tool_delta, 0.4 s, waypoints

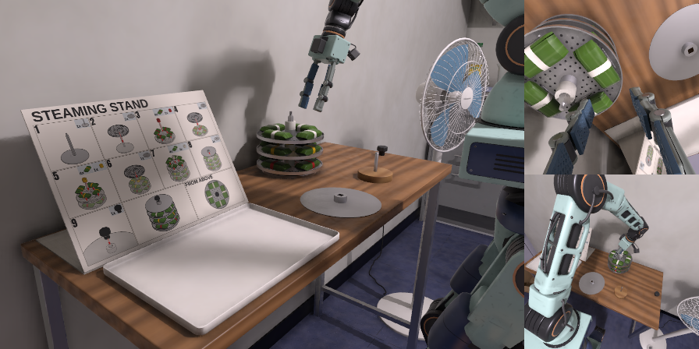R 142 159 1149, -29 94 -18, 56 1 -83, 53. Base. Camera 379, 0 31 95, 100 -1 0

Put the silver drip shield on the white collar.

R487633598487500466500
